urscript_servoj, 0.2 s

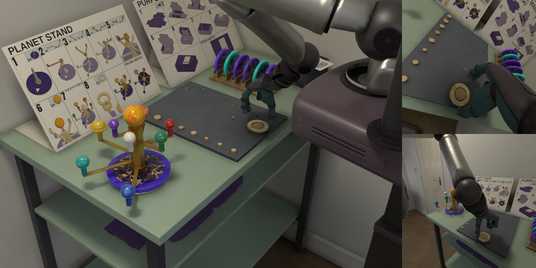R joints -28 77 -44 130 -27 -65 52, 406 -74 60, 0 0 -100, 100 -2 0, 72, tips 15 3 125, 24 90 125, 6 90 125, -10 40 66, -21 39 60. Torso joints 863. Base. Camera -308 833 764, 60 -57 -56, -69 -72 0
servoj([-0.4848, 1.3521, -0.7639, 2.2717, -0.4693, -1.1297, 0.9043])
rq_move(64)
set_thumb([0.015, 0.003, 0.125])
set_index([0.024, 0.090, 0.125])
set_middle([0.006, 0.090, 0.125])
set_ring([-0.010, 0.040, 0.066])
set_little([-0.021, 0.039, 0.060])
set_torso([0.863])
set_base([0.000, 0.000, 0.0000])

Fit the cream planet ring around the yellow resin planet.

servoj([-0.4718, 1.4108, -0.7215, 2.2331, -0.4126, -1.1359, 0.8861])
set_ring([-0.010, 0.040, 0.065])
set_base([0.000, 0.000, 0.0001])
